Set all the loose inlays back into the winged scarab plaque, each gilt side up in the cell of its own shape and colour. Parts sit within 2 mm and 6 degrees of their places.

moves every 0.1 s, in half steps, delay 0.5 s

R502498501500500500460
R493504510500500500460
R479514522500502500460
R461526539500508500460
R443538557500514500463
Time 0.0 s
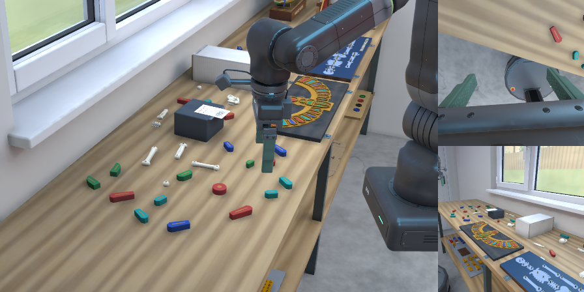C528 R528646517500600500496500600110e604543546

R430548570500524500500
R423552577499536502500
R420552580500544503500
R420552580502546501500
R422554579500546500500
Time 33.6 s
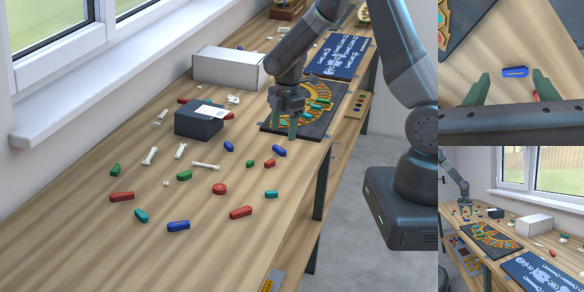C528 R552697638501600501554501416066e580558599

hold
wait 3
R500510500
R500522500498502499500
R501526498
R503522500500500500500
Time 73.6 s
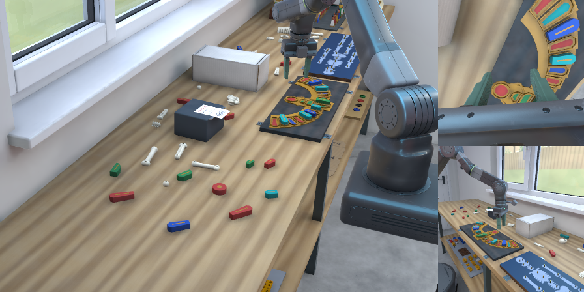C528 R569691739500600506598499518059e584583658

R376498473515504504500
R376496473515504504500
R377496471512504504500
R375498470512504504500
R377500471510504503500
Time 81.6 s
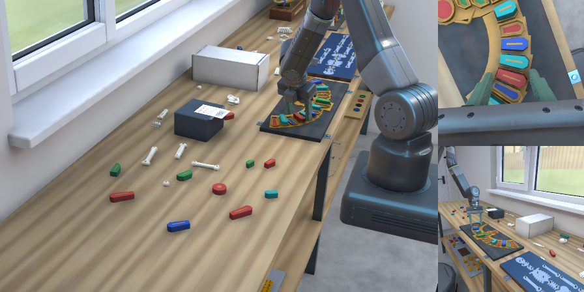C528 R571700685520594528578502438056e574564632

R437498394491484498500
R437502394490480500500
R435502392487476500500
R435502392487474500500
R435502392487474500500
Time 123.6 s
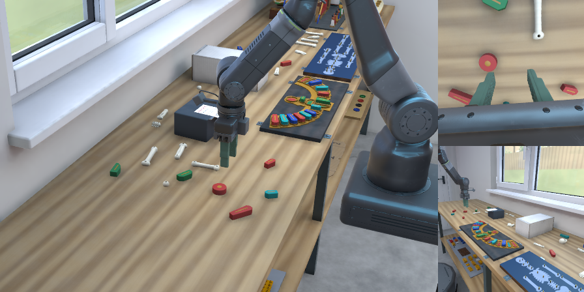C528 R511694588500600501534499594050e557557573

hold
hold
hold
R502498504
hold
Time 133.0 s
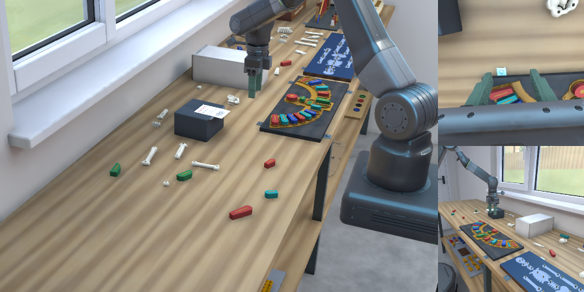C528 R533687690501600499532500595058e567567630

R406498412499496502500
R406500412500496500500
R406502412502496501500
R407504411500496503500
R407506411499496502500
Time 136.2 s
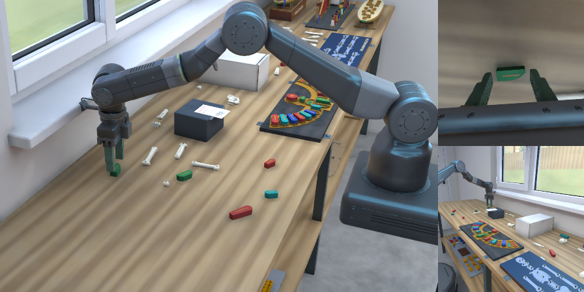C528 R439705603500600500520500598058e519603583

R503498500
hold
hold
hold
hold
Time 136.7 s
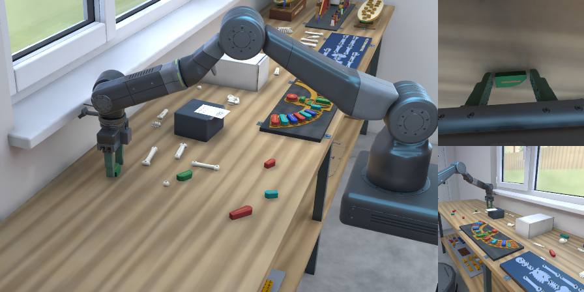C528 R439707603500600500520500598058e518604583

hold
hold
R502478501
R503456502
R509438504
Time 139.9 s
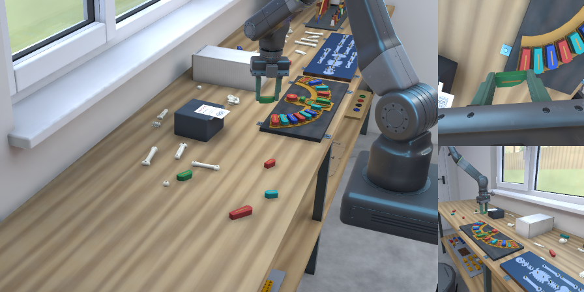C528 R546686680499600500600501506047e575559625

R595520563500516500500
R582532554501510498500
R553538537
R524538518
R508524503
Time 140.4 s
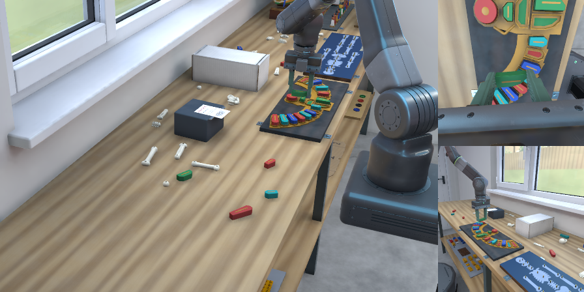C528 R574688700500600500596500474047e587562638

hold
hold
hold
R501498498
hold
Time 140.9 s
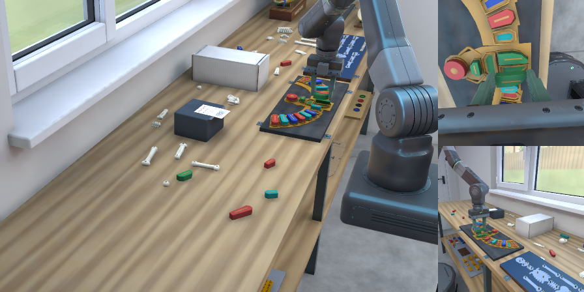C528 R591697713500600500594500465047e594570650

R501498496
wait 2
R500498497
hold
R500500497
R504512495500502500500
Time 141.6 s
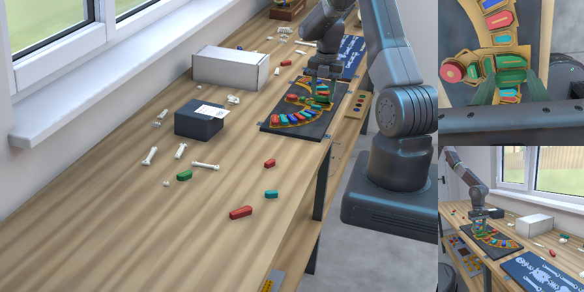C528 R592698713500600500594500466047e594570651

R505524494497504500500
R502524494
R501516496
R500508497
hold
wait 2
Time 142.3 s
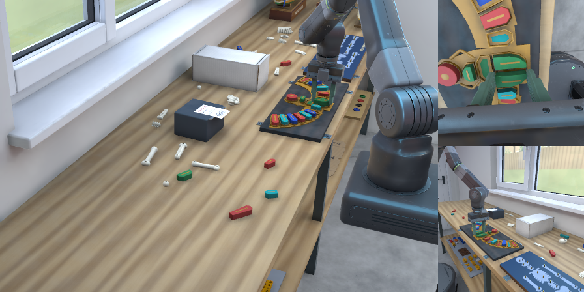C528 R592702712500600499593500464047e594572652

R501500498501500498510
R501500498501500498509
R500500497500500500500
hold
R501500498
hold
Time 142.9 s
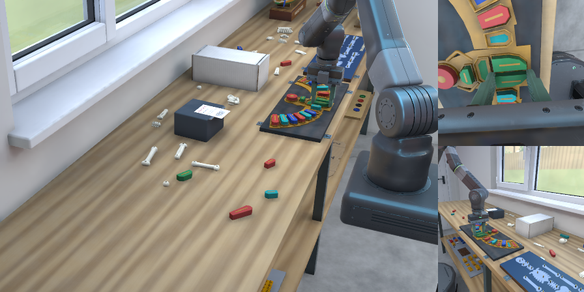C528 R592703712500600499593500464047e594573653

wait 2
R500480497
R499458492
R487444463
R476442432500498500490
R463460405500494500500
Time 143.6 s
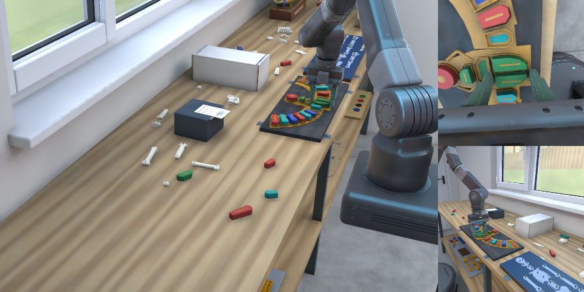C528 R592703712500600499593500464056e594573653

R457482391500492500500
R454494384500490500500
R455498382500488500500
R455500382499486502500
R455498382499484502500
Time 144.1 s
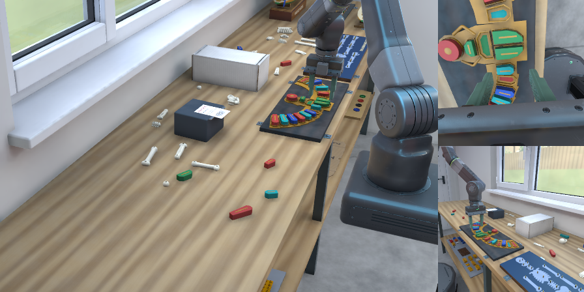C528 R588692702500600499594500465055e594564644

R454498381500484500500
R454500381500484500500
R453500383499484502500
R454498384499484502500
R454498384499484502500
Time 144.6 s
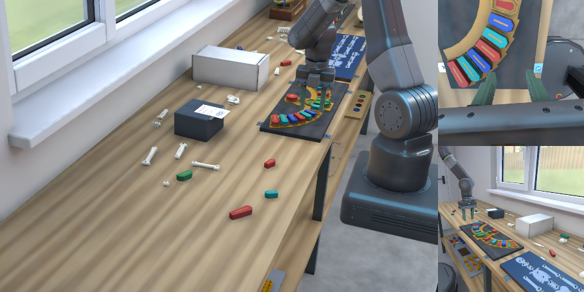C528 R576691671500600499597500476046e588554625

R454500381499484502500
R454500381499484502500
R453500383499486502500
R453498383499486502500
R453498383499484502500
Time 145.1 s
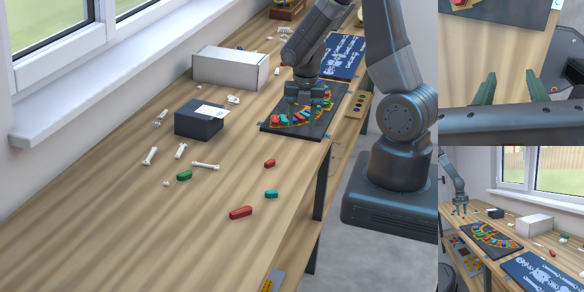C528 R564691639500600500600500491046e583548606

R453502383499486502500
R453506385499490502500
R456522395497492500500
R462540410
R476548442498498499500
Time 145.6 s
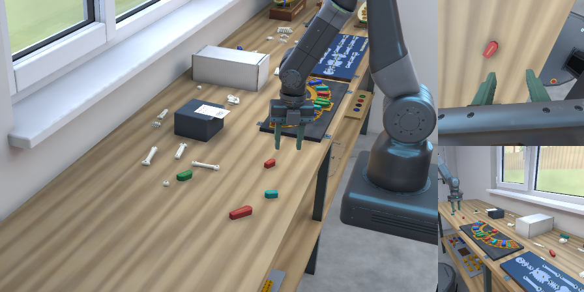C528 R552691607500600501600500505046e579546587

R487544473
R495528494499500502500
hold
hold
R500498500
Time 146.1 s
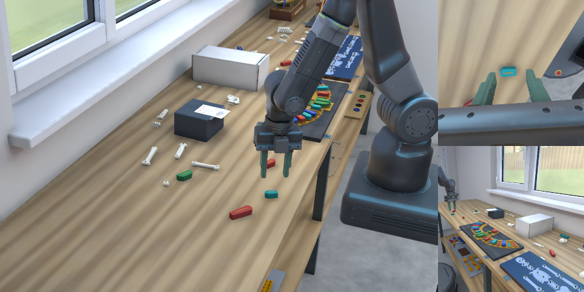C528 R541698579500600501599500513046e568551567

R500502500
R502512501500498500500
R503522502498498499500
R503524502498498499500
R502520501
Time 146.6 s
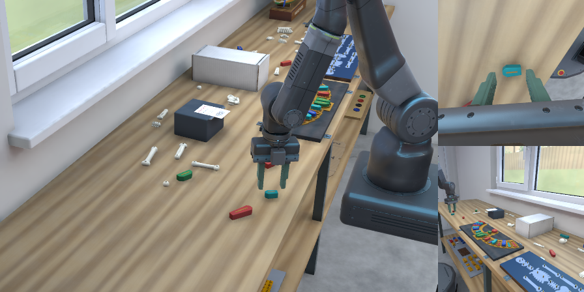C528 R541702578499600500599500513046e563554566

R502512501
hold
hold
R500498500500500500477
hold
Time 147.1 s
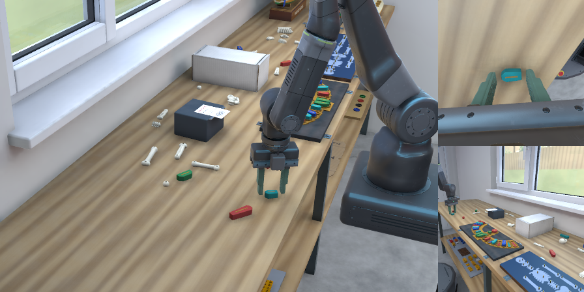C528 R541706578500600500599500515046e559557565

hold
hold
hold
hold
R503500500
hold
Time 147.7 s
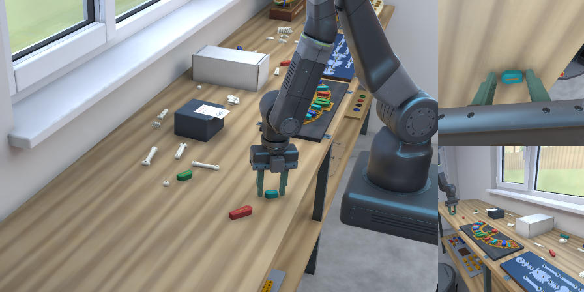C528 R541707578500600500599500515046e557558565

hold
hold
hold
R502500501
R500500503
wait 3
R502482501
R504460505
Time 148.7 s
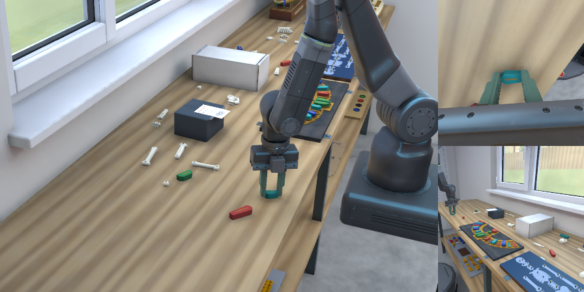C528 R541707578500600500599500515031e557558565

R510434520500496500500
R517422540500492500500
R528436573500482500500
R536462599500472500500
R541484613502460501500
R543496614503448500500
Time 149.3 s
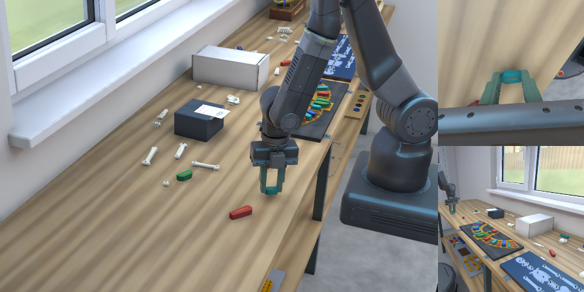C528 R541701579500600500599500515031e566552568

R543500614503438500500
R542502611503432500500
R541502610503430500500
R541502610503430500500
R541502610501430498500
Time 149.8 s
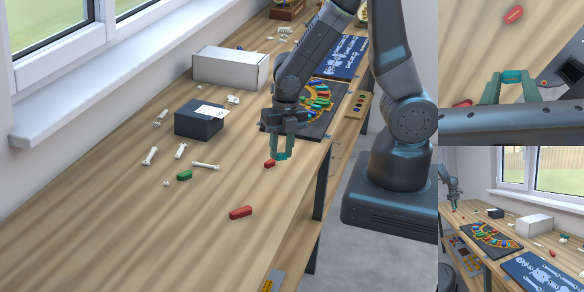C528 R548689599499600499594501535031e580545581

R541500610501430498500
R539500609503428500500
R540502607503428500500
R542502608503430500500
R541502610502430501500
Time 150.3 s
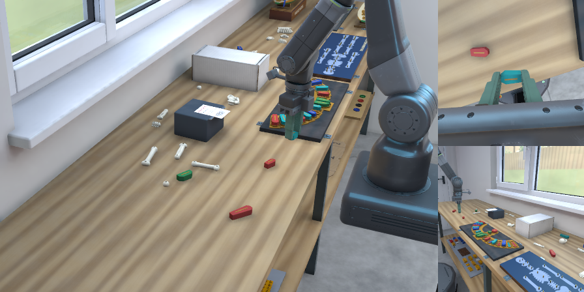C528 R560689632499600499550501586031e582547601

R541502610501428498500
R539502609501428498500
R539500609503430500500
R539500609503430500500
R541500610501432498500
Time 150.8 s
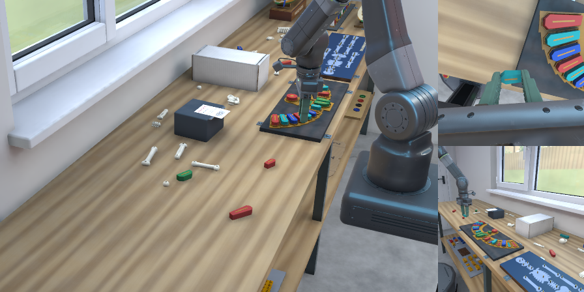C528 R571689661499600499487501599031e587552619

R541502610500436500500
R542502611502446501500
R542502611502456501500
R538512603503468500500
R533526589503478500500
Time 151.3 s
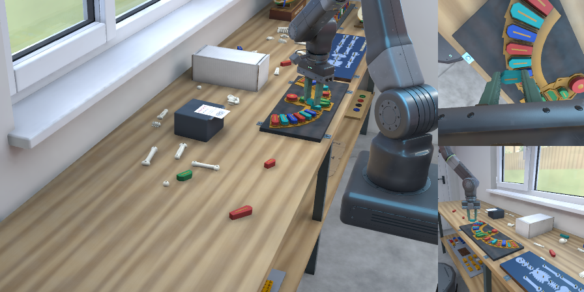C528 R580690688500600500433500574031e590557632

R521536558501488498500
R513536527500496500500
R502522507
R500506500
hold
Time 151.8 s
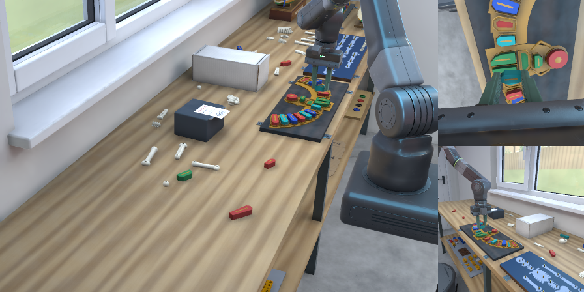C528 R591691718500600499407500537031e595570650

hold
hold
hold
R501496496
R499496494
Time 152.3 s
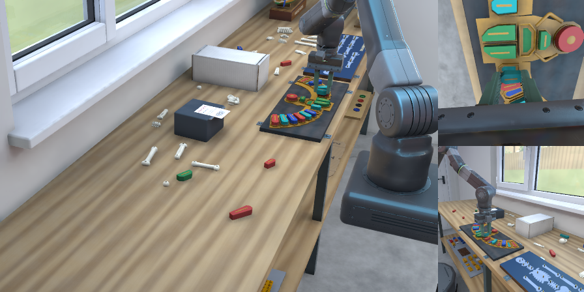C528 R594698727500600499405500532031e596578658

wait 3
R504512498503500500500
R508522496
R507522498503500500500
R504514498
R501508498
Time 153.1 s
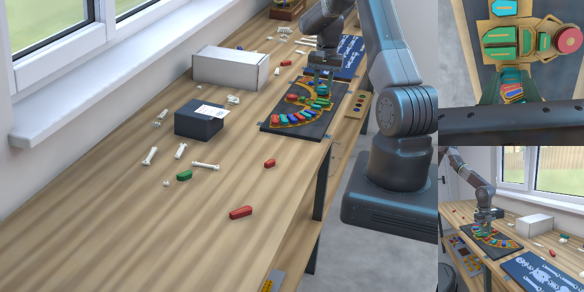C528 R594698727500600499405500532031e596577658

hold
hold
hold
R500498500503500500510
R500498500502500501509
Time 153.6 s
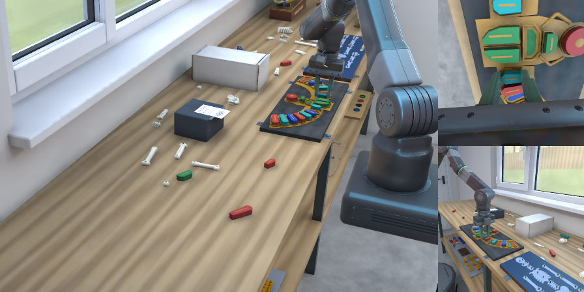C528 R595702726500600501405500532031e596579659

R501498498500500500500
hold
hold
hold
hold
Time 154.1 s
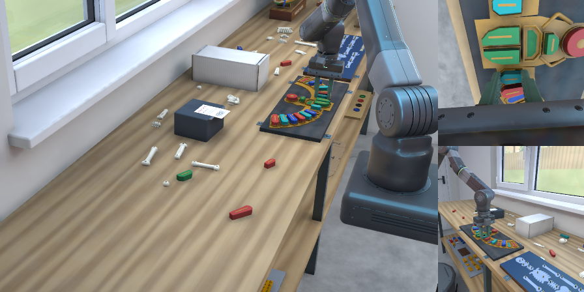C528 R595703726500600501405500532031e596579659

hold
R500480497
R495458494
R475444469500498500500
R455446444500496500518
R436464422500494500500
R424484411500490500500
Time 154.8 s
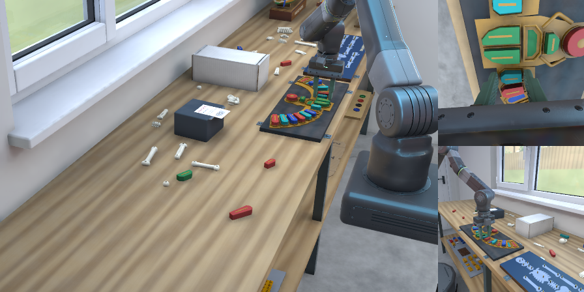C528 R595703726500600501405500532040e596579659

R420496406500484500500
R422498404500480500500
R422500404500478500500
R420498406500476500500
R420498406497472500500
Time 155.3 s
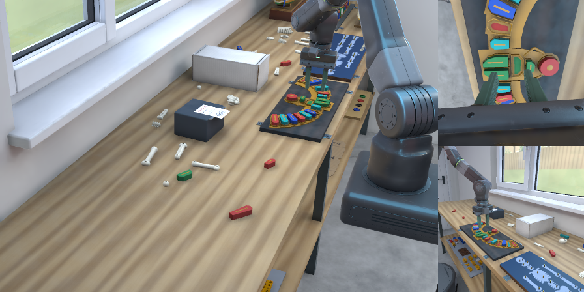C528 R584691713500600501404500528040e592568648

R420500406497472500500
R420500403499472502500
R420498403500472500500
R422498404500472500500
R420500406499472502500
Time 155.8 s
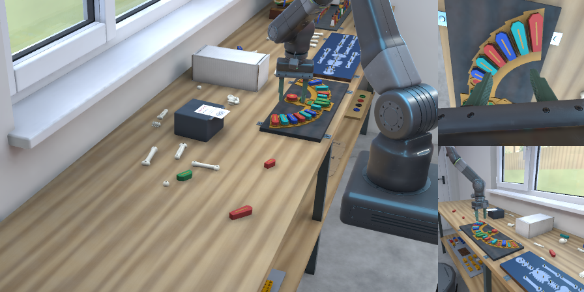C528 R560691685500600501400500505058e579560630

R420500406499474502500
R420498406499474502500
R422498404497472500500
R422500404498472499500
R420500406500472500500
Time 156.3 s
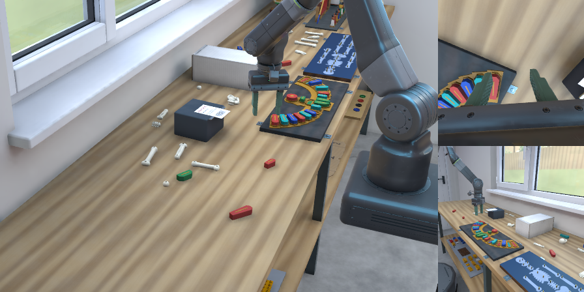C528 R540691662501600502402501481058e571557617

R419498408499472502500
R420498406499474502500
R420500406499476502500
R420502406499480502500
R424504408497484500500
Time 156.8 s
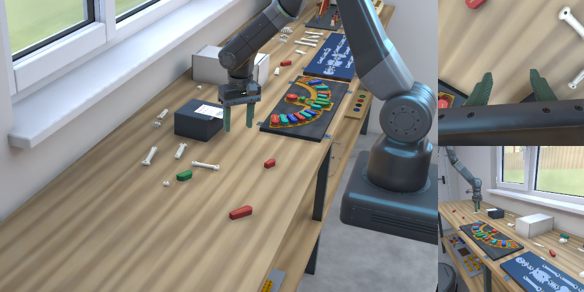C528 R516691634501600501411501454058e559558599

R429522418497490500500
R440540430499494502500
R463548455
R484542481500498500500
R498524496
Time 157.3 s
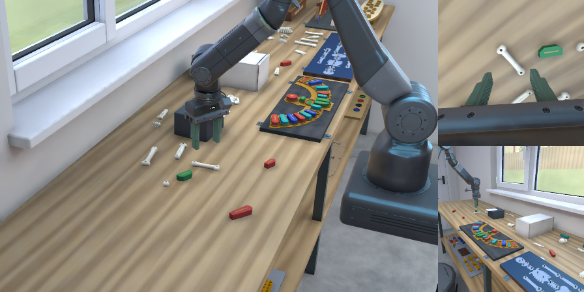C528 R497692610500600501422501438058e552561588

R502506501499500502500
hold
hold
hold
hold
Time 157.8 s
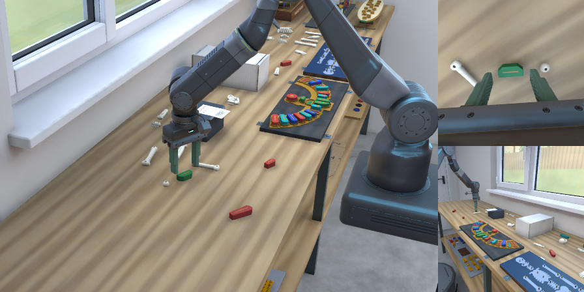C528 R486702597501600501425501434058e541570579

R503500502
hold
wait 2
R502508501
R502520501
R502522501
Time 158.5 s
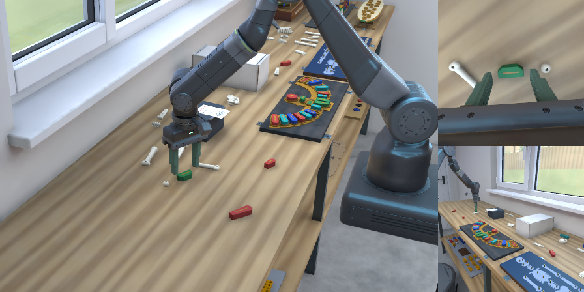C528 R486702598500600500425500434058e541571580

R502518501
R503510500
hold
hold
R502498501500500500477
hold
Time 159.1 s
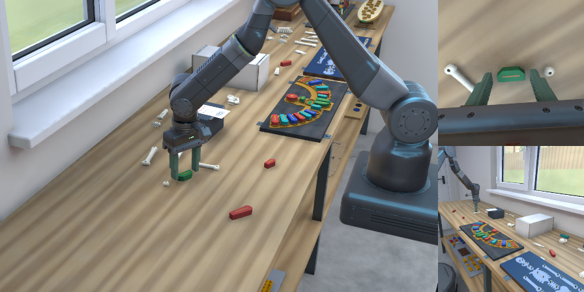C528 R486706598500600500424500434058e539573580

hold
hold
hold
hold
R503478500
R505454504
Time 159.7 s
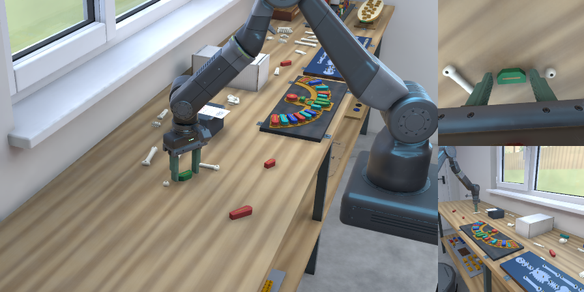C528 R486707598500600500424500434048e538574580

R517428520500504500500
R535418541500512500500
R556436566500522500500
R573464586500534500500
R582486598500548500500
R583494599500560500500
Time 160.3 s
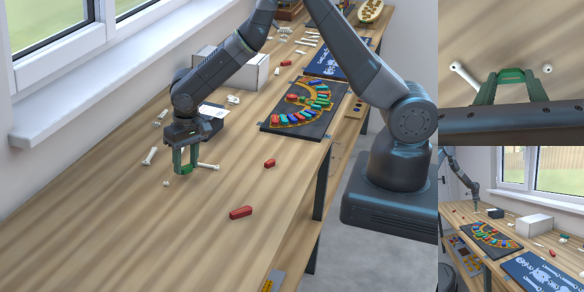C528 R487701599500600500424500435043e541571580

R581498595500568500500
R580500594501572498500
R578500593501574498500
R578498593501574498500
R578498593503574500500
